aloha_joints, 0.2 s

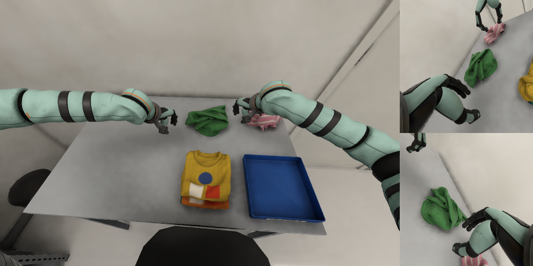R joints 62 49 -50 103 70 -78 60, 564 -112 134, 7 0 -100, 90 44 7, 36, tips 13 15 104, 18 63 105, 4 65 105. L joints 82 68 -82 120 69 -65 82, 495 152 131, 0 1 -100, -94 35 0, 36, tips 13 -16 104, 17 -64 105, 3 -66 105. Torso joints 242. Base. Camera 141 7 560, 61 6 -79, 8 -100 -1
[1.430, 1.179, -1.423, 2.095, 1.210, -1.136, 1.433, 0.45, 0.013, -0.016, 0.104, 0.017, -0.064, 0.105, 0.003, -0.066, 0.105, 1.089, 0.847, -0.881, 1.801, 1.213, -1.364, 1.045, 0.45, 0.013, 0.015, 0.104, 0.018, 0.063, 0.105, 0.004, 0.065, 0.105, 0.242, 0.000, 0.000, 0.000]

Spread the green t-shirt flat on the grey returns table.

[1.421, 1.108, -1.423, 2.007, 1.198, -1.109, 1.401, 0.50, 0.012, -0.013, 0.104, 0.018, -0.065, 0.105, 0.003, -0.065, 0.105, 1.105, 0.785, -0.882, 1.650, 1.159, -1.266, 0.920, 0.49, 0.013, 0.013, 0.104, 0.018, 0.065, 0.105, 0.004, 0.065, 0.105, 0.242, 0.000, 0.000, 0.000]
